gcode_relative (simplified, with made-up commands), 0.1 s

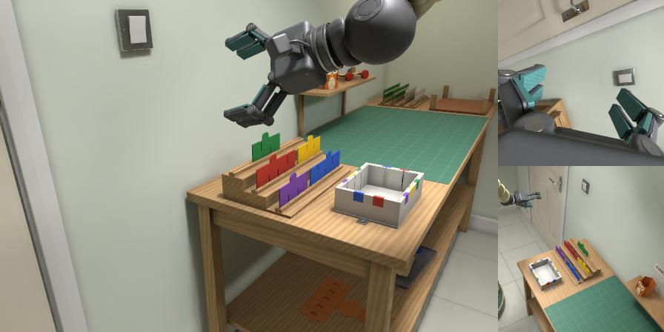R 547 322 349, 67 66 -34, 59 -19 79, 112. Camera -50 469 441, 90 -25 -35, -28 -96 -3

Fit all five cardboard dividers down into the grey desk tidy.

G91 G1 X22.8 Y-5.6 Z-4.7 A-5.5 B-2.2 C4.7 S111.9
